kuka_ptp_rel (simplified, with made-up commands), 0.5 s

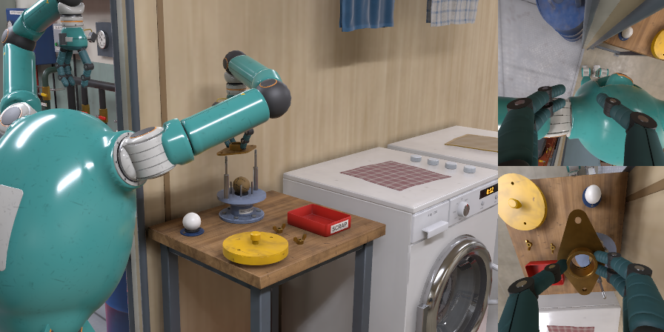R joints 123 64 -75 94 109 -99 -19, 510 -163 258, 1 0 -100, 22 98 0, 36, tips 0 -27 145, 12 26 146, -12 27 146. L joints 158 75 -61 116 -25 112 7, 201 158 450, 0 0 -100, 0 -100 0, 46, tips 0 32 145, 12 -31 147, -12 -31 147. Torso joints 416. Base. Camera -941 -1218 672, 79 55 -26, 57 -82 0

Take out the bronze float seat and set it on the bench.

R: PTP_REL {A1 -10.41, A2 8.68, A3 -2.65, A4 19.61, A5 -6.21, A6 11.60, A7 6.64}
R: GRIP(21.8)
L: PTP_REL {A1 -0.37, A2 0.13, A3 -0.08, A4 0.32, A5 -0.13, A6 -0.26, A7 -0.16}
SET_torso({t1 1.5})
